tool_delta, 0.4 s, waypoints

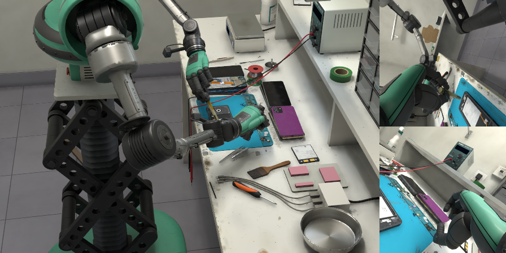R 189 1066 1489, 45 78 42, 57 -62 54, 16, tips 17 25 106, 17 68 107, 6 44 74, -10 41 66, -21 39 60. L 38 1015 1582, 44 82 -37, 31 25 92, 5, tips 16 -38 124, 24 -58 125, 6 -58 125, -10 -43 56, -22 -42 51. Base. Camera 1888, -1 58 81, 100 1 0

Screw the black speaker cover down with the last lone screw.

Rt500499501i500500500m500500500r500500500l500500500 L499499498500500500495t500490497i499506498m500505498r499500501l501501500 B500500500
